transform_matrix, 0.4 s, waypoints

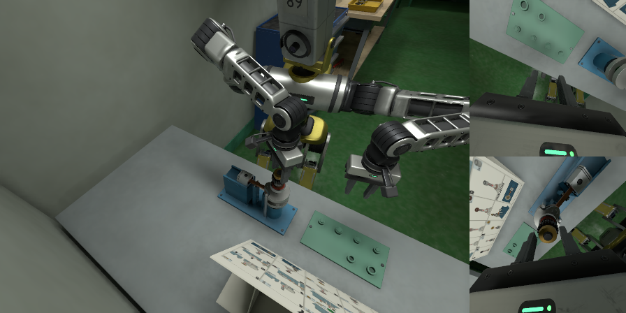R 387 21 252, 0 0 -100, -75 -66 0, 46. L 350 240 212, 0 0 -100, 5 -100 0, 39. Base. Camera 786 74 764, -60 -29 -75, -38 92 -5
right matrix: 0.659 -0.753 -0.001 0.387 -0.753 -0.659 0.002 0.021 -0.002 -0.001 -1.000 0.252; gripper: 0.046
left matrix: 0.999 0.046 -0.002 0.350 0.046 -0.999 0.003 0.240 -0.002 -0.003 -1.000 0.212; gripper: 0.039
base: 0.000 0.000 0.000

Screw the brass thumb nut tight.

right matrix: 0.658 -0.753 -0.001 0.383 -0.753 -0.658 0.003 0.005 -0.003 -0.002 -1.000 0.301
left matrix: 0.999 0.047 -0.002 0.350 0.047 -0.999 0.003 0.240 -0.002 -0.003 -1.000 0.212
